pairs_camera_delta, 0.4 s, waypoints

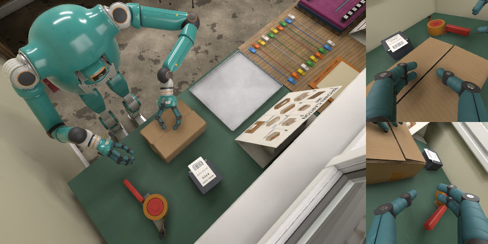R -231 151 981, 86 41 30, 11 44 -89, 40, tips 0 -29 146, 12 28 147, -12 28 147. L -64 20 1040, 7 97 22, -97 1 24, 38, tips 0 27 145, 12 -28 146, -12 -29 147. Base. Camera 1096, -2 -38 -93

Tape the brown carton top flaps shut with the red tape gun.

R: position x=-42 y=+77 z=+23 rotation rx=+22.0 ry=+38.9 rz=+17.7 grip=+1 thumb thumb_x=+0 thumb_y=+0 thumb_z=+0 middle middle_x=+0 middle_y=+0 middle_z=+0 | L: position x=-1 y=+2 z=+5 rotation rx=-5.2 ry=-3.9 rz=-6.9 grip=+3 thumb thumb_x=+0 thumb_y=+4 thumb_z=+1 index index_x=+0 index_y=+0 index_z=+0 middle middle_x=+0 middle_y=+3 middle_z=-1 | base forward=+0 left=+0 turn_left=+0.0
